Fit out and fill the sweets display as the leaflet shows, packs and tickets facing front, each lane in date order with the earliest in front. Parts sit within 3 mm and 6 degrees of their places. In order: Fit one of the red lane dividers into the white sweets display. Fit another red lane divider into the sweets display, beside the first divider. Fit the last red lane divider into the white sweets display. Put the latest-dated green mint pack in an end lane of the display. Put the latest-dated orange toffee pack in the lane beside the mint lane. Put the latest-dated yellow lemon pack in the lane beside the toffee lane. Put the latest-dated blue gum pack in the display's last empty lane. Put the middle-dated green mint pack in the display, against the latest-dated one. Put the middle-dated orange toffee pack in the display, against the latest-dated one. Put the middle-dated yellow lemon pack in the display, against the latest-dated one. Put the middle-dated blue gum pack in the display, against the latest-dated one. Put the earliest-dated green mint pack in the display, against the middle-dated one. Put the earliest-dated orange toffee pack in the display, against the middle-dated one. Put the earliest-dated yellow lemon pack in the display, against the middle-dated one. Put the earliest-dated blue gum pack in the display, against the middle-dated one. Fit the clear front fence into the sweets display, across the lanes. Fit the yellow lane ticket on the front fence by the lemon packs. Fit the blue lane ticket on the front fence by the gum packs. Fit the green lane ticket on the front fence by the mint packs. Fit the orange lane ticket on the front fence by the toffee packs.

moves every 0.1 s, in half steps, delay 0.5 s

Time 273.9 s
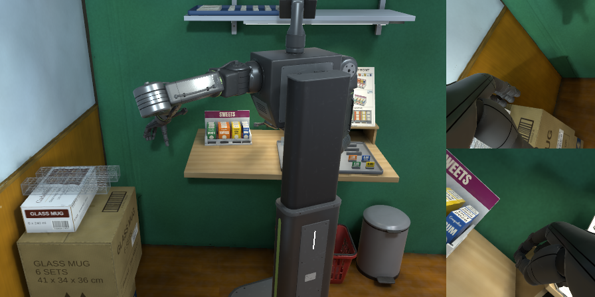C524 R551673712504586551503449586000t517553595i518561605m506537562r492534556l482533550e612658627 L435655627500600500572500431081t513510603i518411604m503410605r489410602l476412586e448586539

R427536545e434442584
R466532540e463460555
R491518525
hold
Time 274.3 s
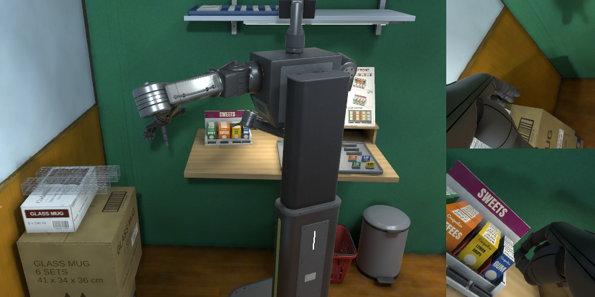C524 R521674712503586551502449586000t517553595i518561605m506537562r492534556l482533550e588652643 L435656627500600500572500431081t513510603i518411604m503410605r489410602l476412586e448586539

hold
hold
hold
Rt498487507
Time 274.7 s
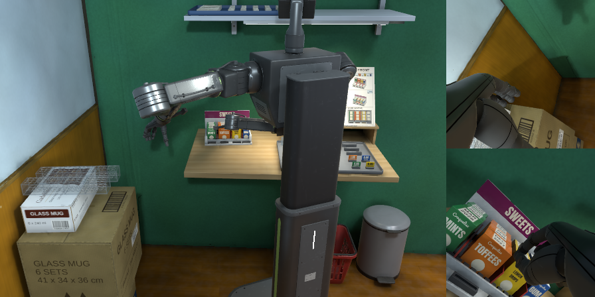C524 R508679718503585552501448585000t517553595i518561605m506537562r492534556l482533550e579645654 L435656627500600500572500431081t513510603i518411604m503410605r489410602l476412586e448586539

R503500499
Rt498487506
Rt498488504
Rt499490503
Rt499492502
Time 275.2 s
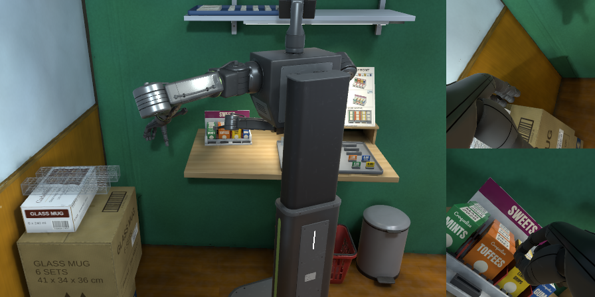C524 R508679719503586551501449586000t517553595i518561605m506537562r492534556l482533550e580644654 L435656627500600500572500431081t513510603i518411604m503410605r489410602l476412586e448586539

hold
hold
hold
hold
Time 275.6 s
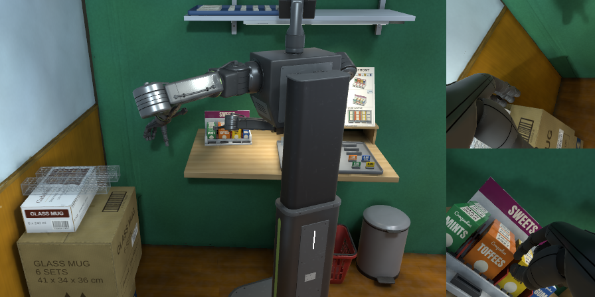C524 R508679719503586551501449586000t514537603i518560605m506537562r492534556l482533550e580644654 L435655627500600500572500431081t513510603i518411604m503410605r489410602l476412586e448586539

hold
R501496498
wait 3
R531494479502500504500e536514500
R562490462503498507500e573536484
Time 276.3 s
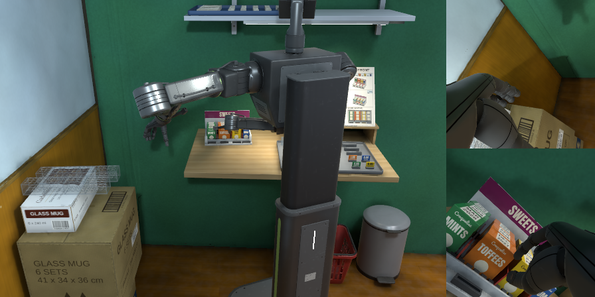C524 R508679719503586551501449586006t514531604i518560605m506537562r492534556l482533550e580644654 L435656627500600500572500431081t513510603i518411604m503410605r489410602l476412586e448586539

R605494455508498510500e613558450
R637498457510498514500e634566411
R660502465512498515500e646558393
R671504475513500513500e654536403
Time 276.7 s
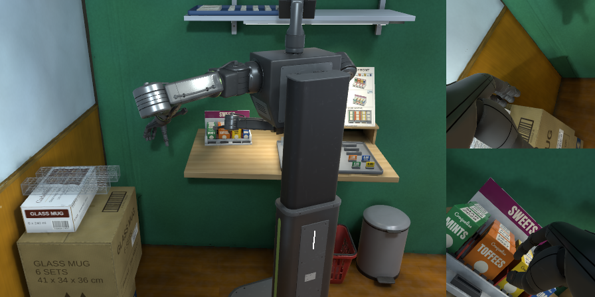C524 R508679718502586551501449586006t514531604i518560605m506537562r492534556l482533550e581645654 L435656627500600500572500431081t513510603i518411604m503410605r489410602l476412586e448586539

R674506484e650516412
R673506493507502504500e645498434
R672506502501504498500e641482455
R670506508497506493500e638468474
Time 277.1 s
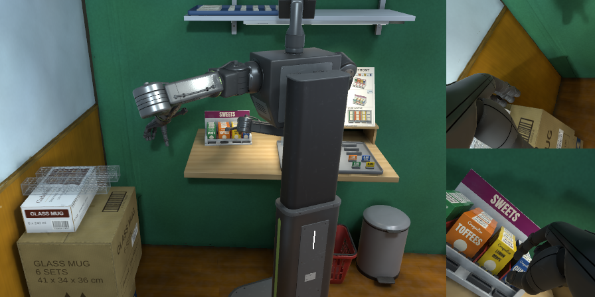C524 R523678712496584554503446584006t514531604i518560605m506537562r492534556l482533550e595652648 L435655627500600500572500431081t513510603i518411604m503410605r489410602l476412586e448586539

R669506514494506491500e631456487
R669508517492506490500e630446493
R667508520492506490500e625436497
R663510520492506490500
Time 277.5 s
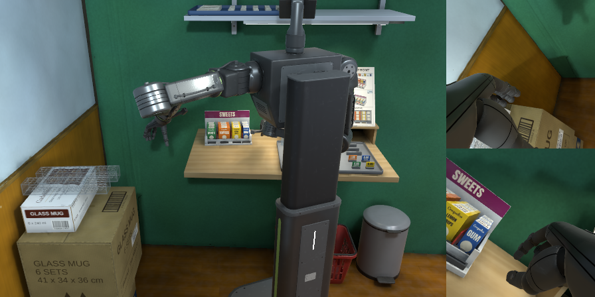C524 R554679709492582557506443582006t514530604i518560605m506537562r492534556l482533550e625656631 L435656627500600500572500431081t513510603i518411604m503410605r489410602l476412586e448586539

R636522516494504491500
R603534511494504494500
R562530508
R531518504498502496500
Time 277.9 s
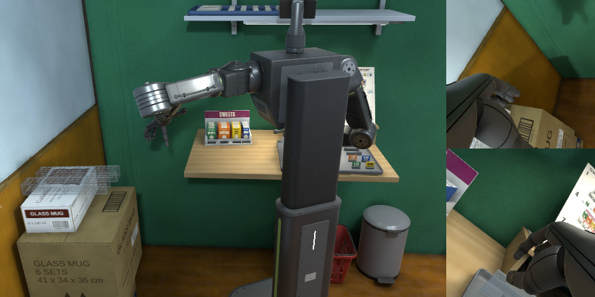C524 R582681711498584554505447584006t514530604i518560605m506537562r492534556l482533550e647648630 L435656627500600500572500431081t513510603i518411604m503410605r489410602l476412586e448586539

hold
hold
hold
hold
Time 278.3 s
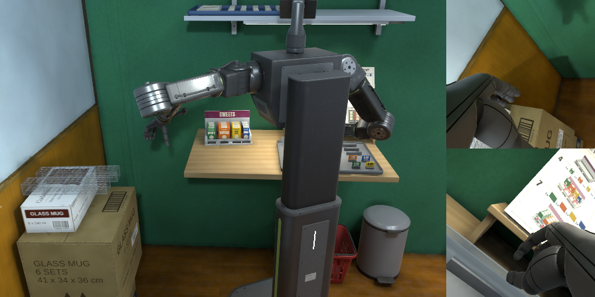C524 R600685713502586551505449586006t514530604i518560605m506537562r492534556l482533550e658640628 L435655627500600500572500431081t513510603i518411604m503410605r489410602l476412586e448586539

R501514498
R501528498
R501536496
R501534491
R499524490
